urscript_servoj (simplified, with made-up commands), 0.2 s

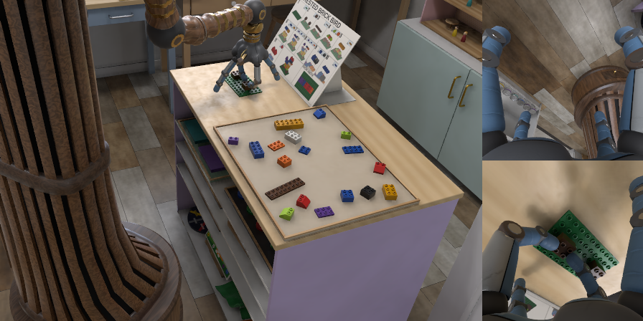R joints -35 26 53 70 -20 -87 -67, 681 -221 810, -1 1 -100, 60 80 0, 24, tips 0 -21 163, 126 0 172, 0 23 163, -127 0 172. L joints -32 24 105 69 -26 -64 85, 429 493 640, 0 0 -100, 85 -53 0, 195, tips 0 110 179, 110 0 179, 0 -110 179, -110 0 179. Torso joints 572. Base. Camera -848 -930 1787, 71 33 -62, 46 -89 5
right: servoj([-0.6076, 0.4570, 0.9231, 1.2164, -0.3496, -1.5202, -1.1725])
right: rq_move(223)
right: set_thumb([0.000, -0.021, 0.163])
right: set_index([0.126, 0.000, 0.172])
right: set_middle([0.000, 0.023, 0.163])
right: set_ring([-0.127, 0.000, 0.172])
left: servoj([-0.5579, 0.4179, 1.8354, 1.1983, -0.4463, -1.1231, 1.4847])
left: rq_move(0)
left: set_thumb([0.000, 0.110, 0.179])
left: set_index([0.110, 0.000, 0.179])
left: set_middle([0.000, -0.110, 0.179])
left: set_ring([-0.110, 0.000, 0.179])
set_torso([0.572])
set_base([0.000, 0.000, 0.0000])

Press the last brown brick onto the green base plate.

right: servoj([-0.6031, 0.4572, 0.9217, 1.2058, -0.3496, -1.5099, -1.1716])
right: rq_move(242)
right: set_thumb([0.000, -0.009, 0.154])
right: set_index([0.123, 0.000, 0.173])
right: set_middle([0.000, 0.003, 0.148])
right: set_ring([-0.124, 0.000, 0.174])
set_base([0.000, 0.000, 0.0002])
